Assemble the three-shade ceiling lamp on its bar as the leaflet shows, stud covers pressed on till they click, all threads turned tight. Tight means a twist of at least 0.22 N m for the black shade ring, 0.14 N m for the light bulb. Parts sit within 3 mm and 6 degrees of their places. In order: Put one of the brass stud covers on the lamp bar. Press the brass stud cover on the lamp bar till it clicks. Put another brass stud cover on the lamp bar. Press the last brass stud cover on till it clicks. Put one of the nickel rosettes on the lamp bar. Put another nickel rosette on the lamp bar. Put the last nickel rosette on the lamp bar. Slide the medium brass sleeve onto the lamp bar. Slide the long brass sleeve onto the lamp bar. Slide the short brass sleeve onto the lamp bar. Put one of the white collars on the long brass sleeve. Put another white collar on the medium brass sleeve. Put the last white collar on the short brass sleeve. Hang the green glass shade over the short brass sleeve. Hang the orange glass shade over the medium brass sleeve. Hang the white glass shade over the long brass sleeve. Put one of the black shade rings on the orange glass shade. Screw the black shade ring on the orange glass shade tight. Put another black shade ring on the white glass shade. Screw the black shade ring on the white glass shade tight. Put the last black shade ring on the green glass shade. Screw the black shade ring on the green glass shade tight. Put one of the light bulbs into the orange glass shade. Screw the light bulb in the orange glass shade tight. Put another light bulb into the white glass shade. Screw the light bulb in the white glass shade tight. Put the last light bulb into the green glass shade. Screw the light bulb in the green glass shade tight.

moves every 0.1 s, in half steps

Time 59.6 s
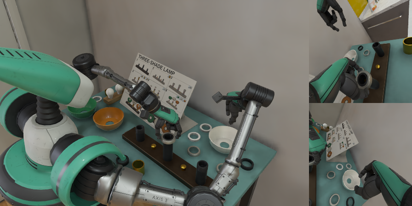C535 R565636426500599515501485599015t515526624i515568626m507544574r490540566l479539559e529646345 L512668435500600496400500501038t515491624i515421626m507456567r490459559l478459554e425622496

L499510508467500499500
L499508508462500500500
L499508508460500501500
L499510508460500501500e467544522
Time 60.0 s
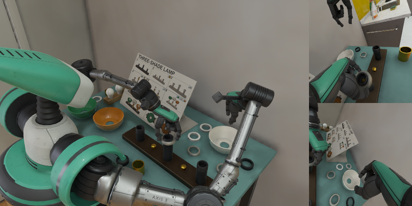C535 R565636426500599515501485599015t515526624i516568626m507544574r490540566l479539559e529646345 L512670436499596472400500501038t515491624i515421626m507456567r490459559l478459554e420631501

L499510508459500499500
L499510506459500499500
L499516506464500500500
L499526506468500501500
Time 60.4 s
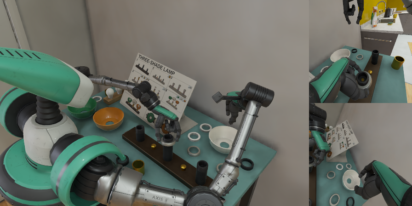C535 R565636426500599515501485599015t515526624i515568626m507544574r490540566l479539559e529646345 L512672436500584447400500501037t515491624i515421626m507456567r490459559l478459554e414641504

L500544502480500499500
L500560502490500500500
L498570498t500496500i500507500
L498570500t500496500i500505500e495528495
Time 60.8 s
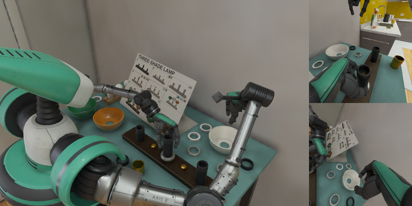C535 R565636426500599515501485599015t515526624i516568626m507544574r490540566l479539559e529646345 L512683436499579438400500501029t516485624i515426625m507456567r490459559l478459554e411650504

L500558500t499499500i499501500m499500507r500501507l501502506e497518496
L500530500t500496500i499500500e500510498
Lt500495500
Lt500495500i500501500l500500501
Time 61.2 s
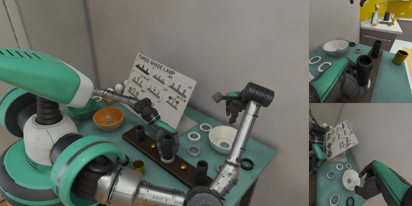C535 R565636426500599515501485599015t515526624i516568626m507544574r490540566l479539559e529646345 L512690436499579438400500501024t515481625i515428625m506457574r490460566l479461560e411653503

L500500500t500497500i501504500
Lt500496499i501506499m500500498r500500497l500500498
Lr500500498
L500498500t500500499i500499500
L500496500t500507500i500490500m500500501r500500501l500500501
Lt500512500i500484500m500500502r500500502
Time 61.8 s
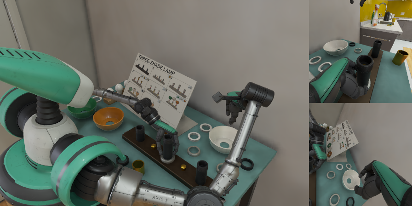C535 R565636426500599515501485599015t515526624i516568626m507544574r490540566l479539559e529646345 L512690436499579439400500501026t515483624i515427625m506457572r490460564l479461558e411652503

L500496498i500485500
Lt500507500l500500501
hold
hold
hold
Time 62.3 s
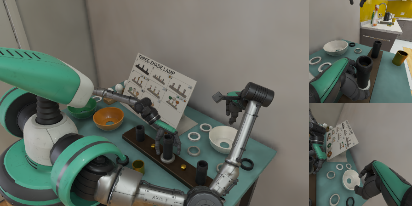C535 R565636426500599515501485599015t515526624i515568626m507544574r490540566l479539559e529646345 L512690436499579439400500501045t515494624i515412625m506457574r490460566l479461560e411652503

L498490500
L498478500
L500458500
L500444500
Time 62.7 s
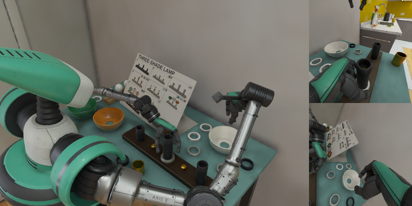C535 R565636426500599515501485599015t515526624i516568626m507544574r490540566l479539559e529646345 L512686436499579439400500501045t515494624i515412625m506457574r490460566l479461560e411651504

L500432500
L500428500
L500424500e507462503
L502426500502500500500e509458503
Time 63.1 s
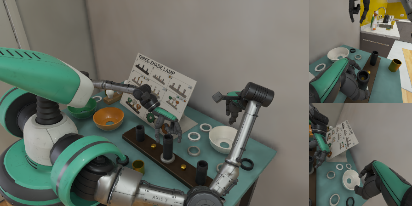C535 R565636426500599515501485599015t515526624i516568626m507544574r490540566l479539559e529646345 L512672436499579439400500501045t515494624i515412625m506457574r490460566l479461560e412645505

L517432505510496500500
L535444513523490502500
L559464525539484502500
L574492530551480504500
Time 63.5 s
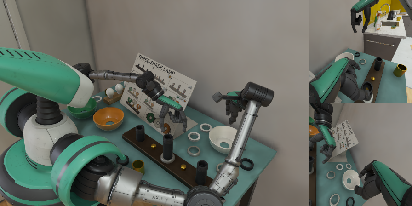C535 R565636426500599515501485599015t515526624i515568626m507544574r490540566l479539559e529646345 L517661438501585447400500497045t515494624i515412625m506457574r490460566l479461560e419633502

L578526532554480505500
L574558528548480506500e567464442
L563586524541482505500
L552598522535486504500
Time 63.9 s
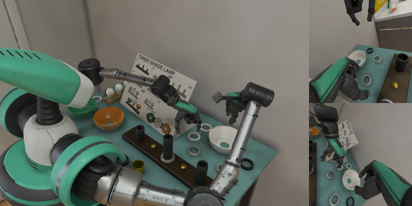C535 R565636426500599515501485599015t515526624i516568626m507544574r490540566l479539559e529646345 L534671446502598482402499482045t515494624i515412625m506457574r490460566l479461560e432626491

L541600517529488503500
L533592513523490504500
L522570509514494502500e524542472
L511546504508496501500e512544486
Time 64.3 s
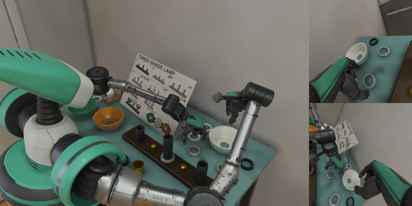C535 R565636426500599515501485599015t515526624i516568626m507544574r490540566l479539559e529646345 L540687449500600498403499476045t515494624i515412625m506457574r490460566l479461560e440632482

L502522502e503530495
L500510500
hold
hold
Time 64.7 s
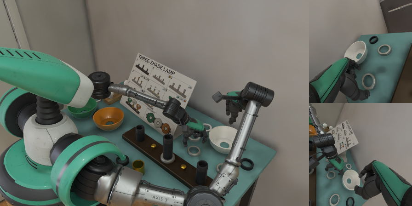C535 R565636426500599515501485599015t515526624i515568626m507544574r490540566l479539559e529646345 L541691450500600500403500474045t515494624i515412625m506457574r490460566l479461560e441636482

hold
hold
L498508500
L498518498e498520500
L498532498e498536498
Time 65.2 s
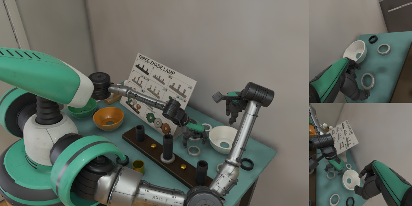C535 R565636426500599515501485599015t515526624i515568626m507544574r490540566l479539559e529646345 L541693450500600500403500474045t515494624i515412625m506457574r490460566l479461560e440637482

L498538498
L498538498
L500532498e501526496
L500524500500502500500e496530499
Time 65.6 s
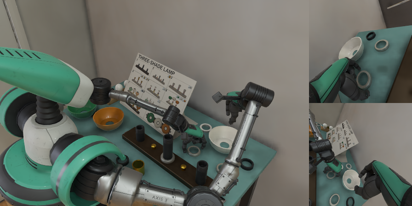C535 R565636426500599515501485599015t515526624i516568626m507544574r490540566l479539559e529646345 L541701449500600500403500474045t515494624i515412625m506457574r490460566l479461560e440643481

L500516500e498526498
L498510502
hold
hold
L500508500t500496500i500503500
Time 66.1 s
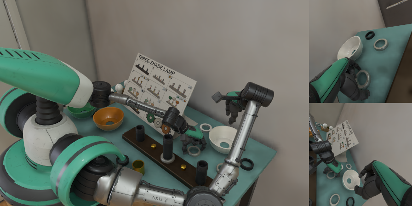C535 R565636426500599515501485599015t515526624i516568626m507544574r490540566l479539559e529646345 L541702449500600500403500475045t515494624i515412625m506457574r490460566l479461560e440646481

L498504500t500494500i500505500
L498504500502500500500
L500504502i500505500
Lt500495500i500505500
Li500505500
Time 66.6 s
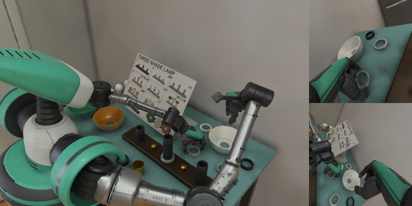C535 R565636426500599515501485599015t515526624i516568626m507544574r490540566l479539559e529646345 L541701449500600500403501475040t515491624i515417625m506457574r490460566l479461560e440646481

Li500505500
Lt500495500i500501500
Lt500496500i500503500l500500499
Lt500494500i501505500m500500497r500500497l501499498
Ll501500497
Li501506500m500500497l501500497
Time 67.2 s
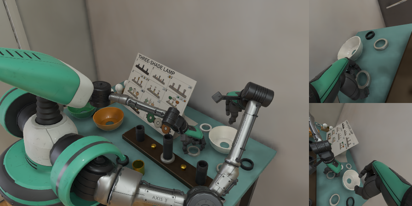C535 R565636426500599515501485599015t515526624i515568626m507544574r490540566l479539559e529646345 L541701449500600500403501475038t515490624i515418625m506457571r491460564l479461557e440646481

Lt500494500m500500497r500500497
L498502500
L498500500i500505500m500500497r499499498l500499498
L500498500
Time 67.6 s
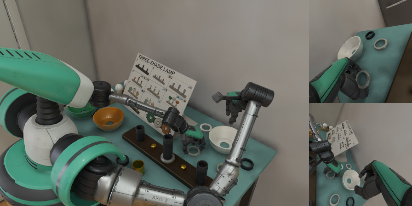C535 R565636426500599515501485599015t515526624i516568626m507544574r490540566l479539559e529646345 L541701449500600500403501475037t515490624i515419626m506457568r490459561l479460555e440646481

L500494500
L500488500t500494500m500499499r500499499
L500484500
L500484500
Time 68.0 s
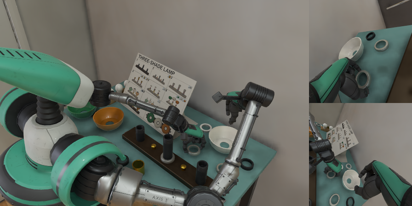C535 R565636426500599515501485599015t515526624i516568626m507544574r490540566l479539559e529646345 L541699449501600501403501475037t515489624i515419626m506456567r490458560l479460554e440646481

L498488500
L498492500
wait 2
L500500500
L500498500
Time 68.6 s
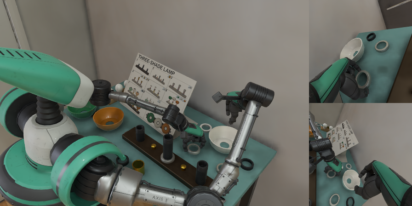C535 R565636426500599515501485599015t515526624i515568626m507544574r490540566l479539559e529646345 L541698450501600501403501475037t515489624i515419626m506456567r490458560l479460554e440645481

L498492500
L492482501500502500500
L483472505500506500500
L469466507500512500500
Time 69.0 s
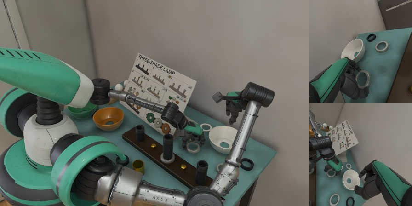C535 R565636426500599515501485599015t515526624i516568626m507544574r490540566l479539559e529646345 L539695450501600501403501477037t515489624i515419626m506456567r490458560l479460554e439644483

L451460512500518500500
L438454516498524500500
L422450521498530502500e434478564
L409448523500534502500
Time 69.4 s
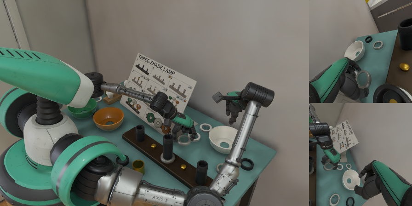C535 R565636426500599515501485599015t515526624i515568626m507544574r490540566l479539559e529646345 L528686453501600500400501493037t515489624i515419626m506456567r490458560l479460554e429641494

L399450525500538502500
L393454526498540502500
L391460528498542502500
L391466528498542502500
